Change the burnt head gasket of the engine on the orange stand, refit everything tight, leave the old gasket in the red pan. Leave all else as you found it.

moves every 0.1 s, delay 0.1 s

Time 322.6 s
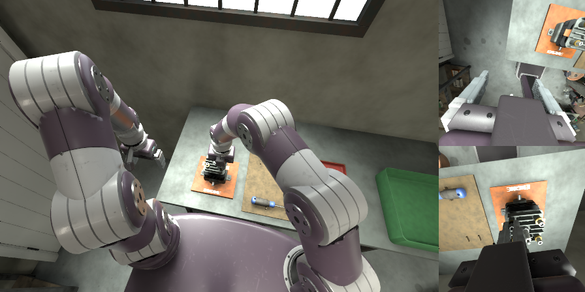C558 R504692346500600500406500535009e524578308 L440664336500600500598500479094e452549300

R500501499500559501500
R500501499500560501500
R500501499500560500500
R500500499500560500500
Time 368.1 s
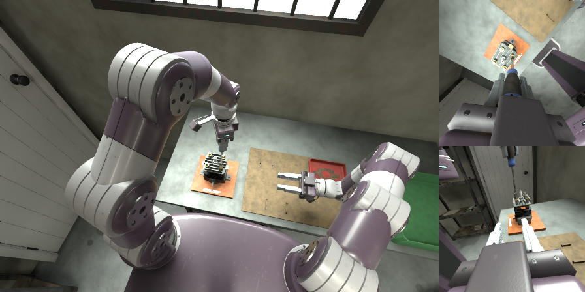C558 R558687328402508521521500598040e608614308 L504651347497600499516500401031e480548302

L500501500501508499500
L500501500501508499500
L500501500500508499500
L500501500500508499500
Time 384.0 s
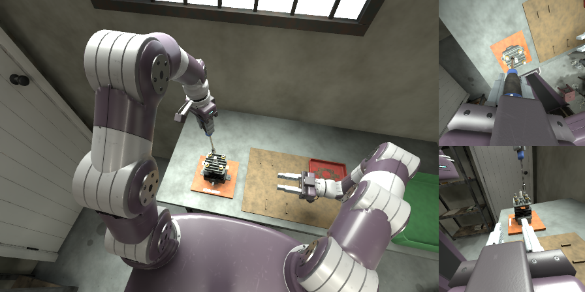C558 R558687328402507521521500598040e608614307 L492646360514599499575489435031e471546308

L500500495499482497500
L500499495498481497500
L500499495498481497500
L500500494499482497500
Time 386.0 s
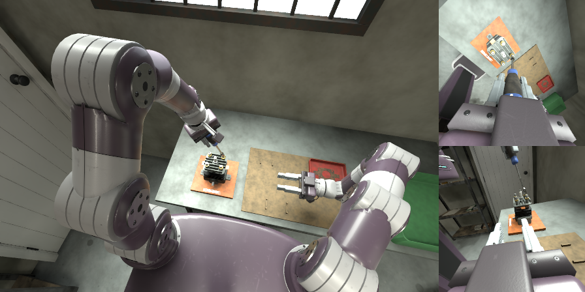C558 R558687328402508521521500598040e608614308 L497650351526595516581469550031e469542298

hold
hold
L498500499
L498501499
L498501499
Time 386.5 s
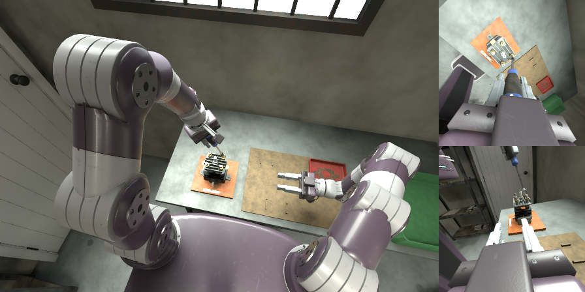C558 R558687328402508521521500598040e608614308 L496650351526595516581469549031e469542298

L499501500
L501501501
L502500501
L502499500
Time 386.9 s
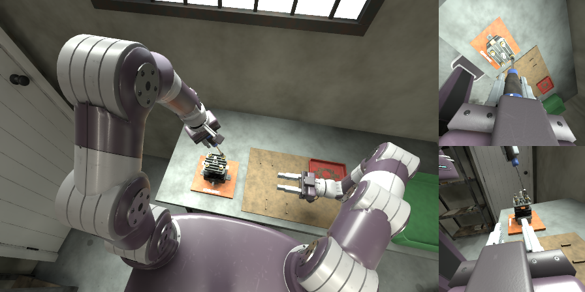C558 R558687328402508521521500598040e608614307 L497651351526595516581469550031e470543299

L503498499501500499500
L501499500
L500498503500500499500
L504497504497497501500
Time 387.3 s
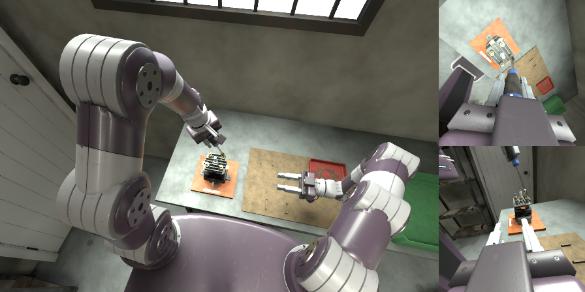C558 R558687328402508521521500598040e608614308 L497651352525595516582470550031e470543300

L510496505495493503500
L511497506494491505500
L510497508494492505500
L509499507495497504500
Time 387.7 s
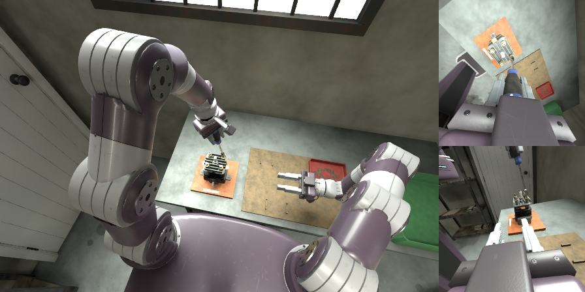C558 R558687328402507521521500598040e608614308 L501650355515598509577483561031e475544304

L507500505497502504500
L505501503500509502500
L503501502501514501500
L502501501501516501500
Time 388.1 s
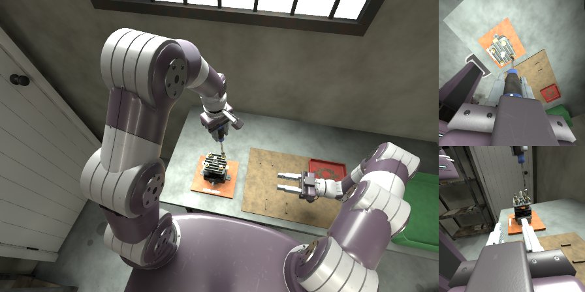C558 R558687328402508521521500598040e608614308 L504650356509599504584490553031e478546307

L502500502500515501500
L504499503499508502500
L505500503498500504500
L505500503498496504500
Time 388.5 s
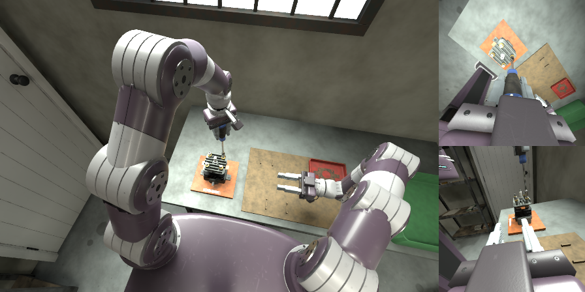C558 R558687328402508521521500598040e608614307 L506650358504600500591496542031e480548310

L503500502498495503500
L500500501
hold
L499499499
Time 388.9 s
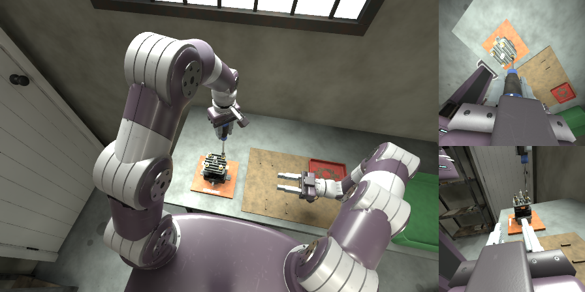C558 R558687328402507521521500598040e608614307 L507650358502600498589499546031e482549311

hold
L499499499501501500500
L499499499500508500500
L499500500500515500500
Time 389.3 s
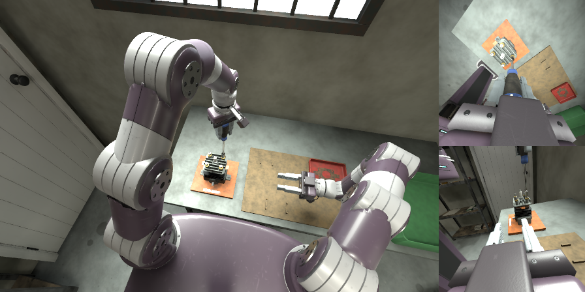C558 R558687328402507521521500598040e608614307 L507650358501600498591500542031e482549311

L499500500500518500500
L498501500500518500500
L498501499501518500500
L498501499501519500500
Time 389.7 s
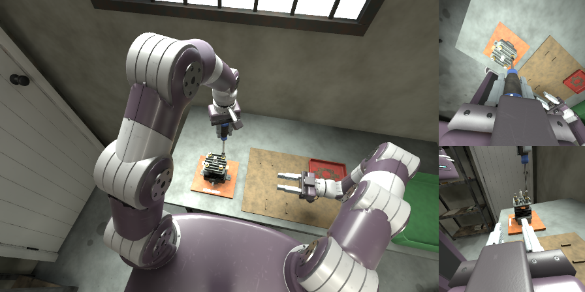C558 R558687328402507521521500598040e608614308 L507650359501600498599500516031e482549312

L499501500500519500500
L499501500500519500500
L498501500500519500500
L498501500501519500500
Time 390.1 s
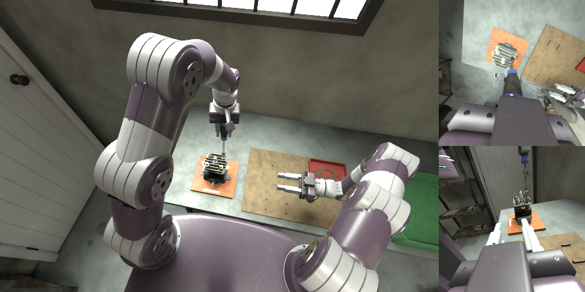C558 R558687328402507521521500598040e608614308 L507650359500600497599499486031e482550312

L499501500501520500500
L499501500501520500500
L499501500500520500500
L499501500500519500500
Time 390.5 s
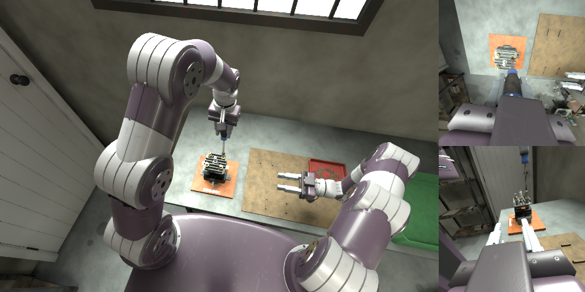C558 R558687328402507521521500598040e608614308 L507650359500600497593499462031e482550312

L499501500501515500500
L499501500501511500500
L499501500501509500500
L499501500501508500500
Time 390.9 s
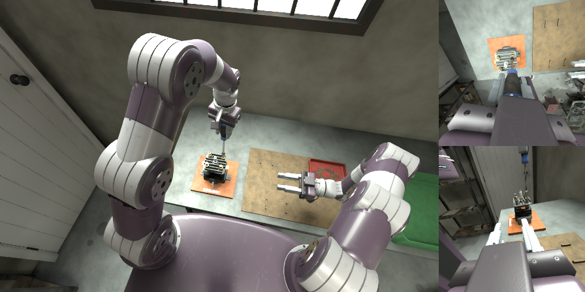C558 R558687328402507521521500598040e608614308 L507650359499600498586499448031e482550312

L499501500501508500500
L499501500501508500500
L499501500500508500500
L499501500500508500500
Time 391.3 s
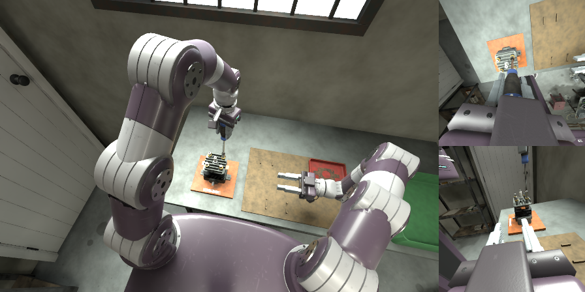C558 R558687328402507521521500598040e608614308 L507650359499600498581499441031e483550312

L499501500501508500500
L499501500501508500500
L499501500501509500500
L499501500500509500500
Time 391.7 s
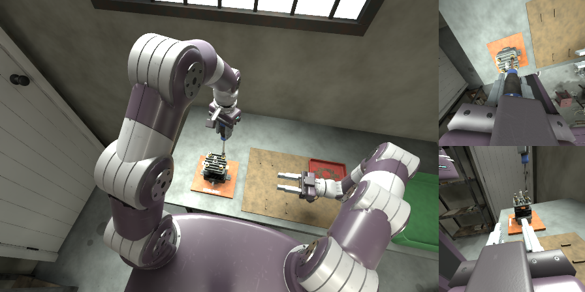C558 R558687328402507521521500598040e608614308 L507650359499600498575499434031e483550312

L499501500500509500500
L499501500501508500500
L499501500501508500500
L499501500500509500500
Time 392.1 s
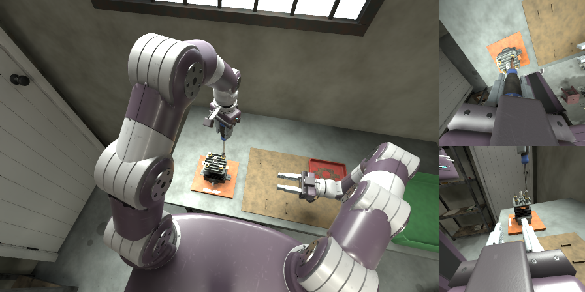C558 R558687328402507521521500598040e608614308 L507650359499600498569499428031e483550312

L499501500500509500500
L499501500500509500500
L499501500501509500500
L499501500501509500500
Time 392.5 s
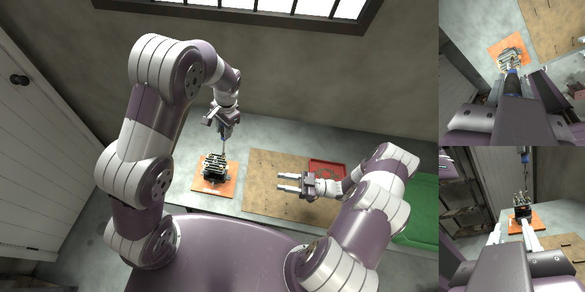C558 R558687328402507521521500598040e608614308 L507650359499600498562499421031e483550312

L499501500500509500500
L499501500500509500500
L499501500500509500500
L499501500500510500500
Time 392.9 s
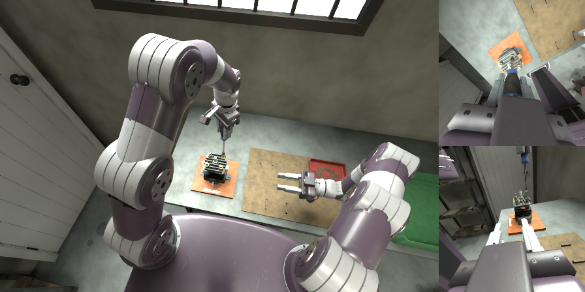C558 R558687328402507521521500598040e608614308 L507650359499600498555499416031e483550312

L499499499500498500500
hold
hold
hold
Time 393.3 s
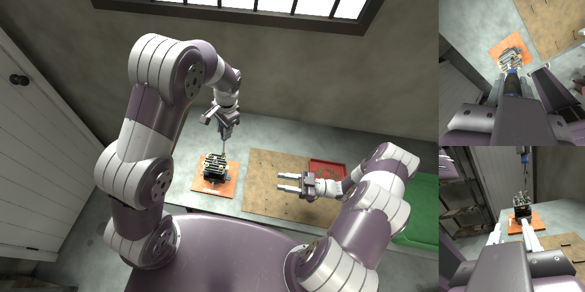C558 R558687328402507521521500598040e608614307 L507651359498600498556499417031e483550311

hold
L499493499
L499488499
L499486499
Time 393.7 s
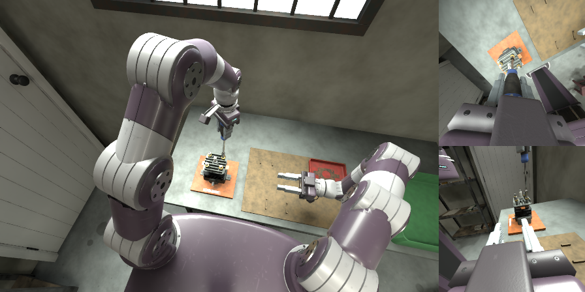C558 R558687328402507521521500598040e608614307 L507648359499600498556499417031e482549310

L498488499
L497491499500497499500
L497493500500492498500
L496492499500488497500
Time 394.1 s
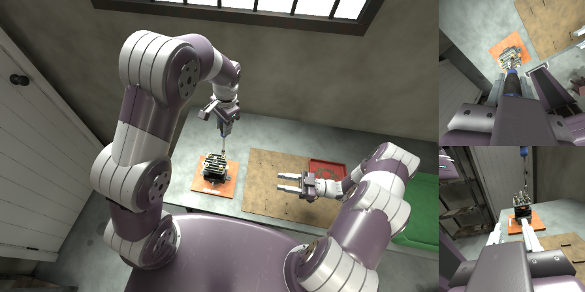C558 R558687328402507521521500598040e608614307 L506644359500600498560498420031e481547309

L494491498500484497500
L492492497500482497500
L490493496500482496500
L489495495500482496500
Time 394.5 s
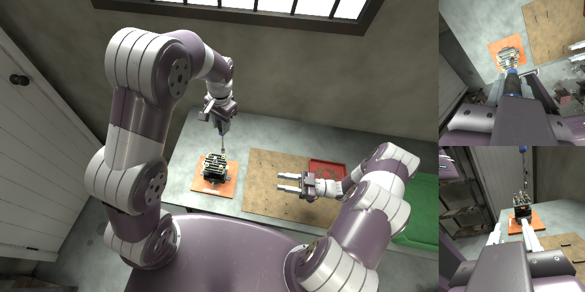C558 R558687328402507521521500598040e608614307 L503641358506600499578495438031e477545306

L487497493499482496500
L487498492500482497500
L486499492500483497500
L486500492500482496500
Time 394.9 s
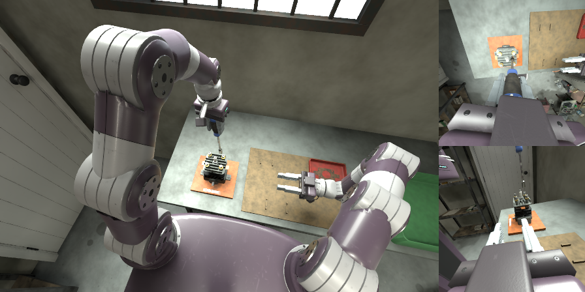C558 R558687328402507521521500598040e608614307 L498641355511599501592490461031e473542302

L486500491500482496500
L486500490499482497500
L487500490499482497500
L487500491500482496500
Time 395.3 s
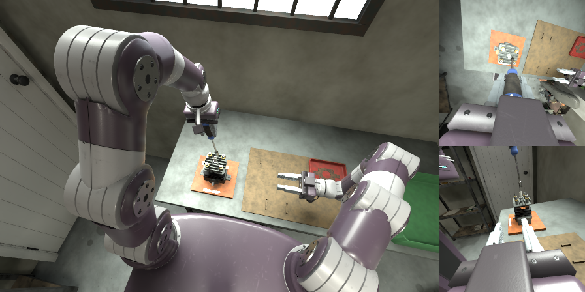C558 R558687328402507521521500598040e608614307 L492641352517598505598483491031e469540298

L488499490500482496500
L488499490500483497500
L488500490500483497500
L489500490500482496500
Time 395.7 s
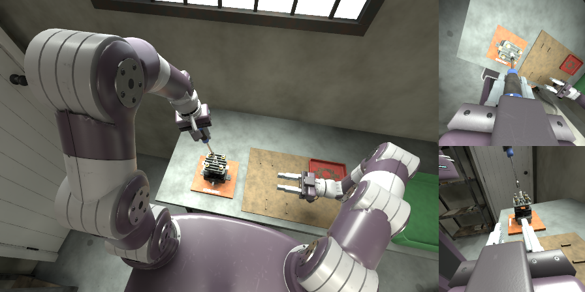C558 R558687328402507521521500598040e608614308 L488641348520598509597479514031e466538293

L489500490500482496500
L489500489499482496500
L489500489499482496500
L490501489500482497500
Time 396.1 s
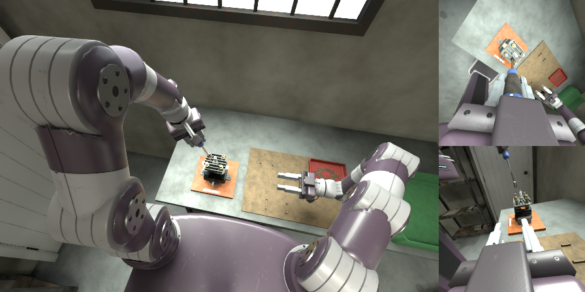C558 R558687328402507521521500598040e608614308 L483642344523596516586472543031e464537288

L491503489500483497500
L493506490500485497500
L494511493500488498500
L496515496500494499500
